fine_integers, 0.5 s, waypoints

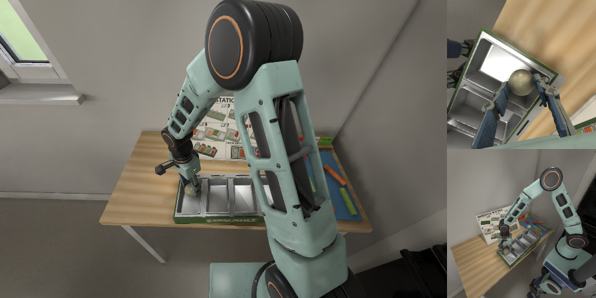R 388 260 937, -1 0 -100, 69 73 -1, 51. Base. Camera -1 134 1580, 67 -1 -74, -1 -100 0
38771,25972,93725,-11629,-29126,99,5145,0,0,0

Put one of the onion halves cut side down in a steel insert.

38769,25990,91539,-11640,-29139,69,4677,1,1,0
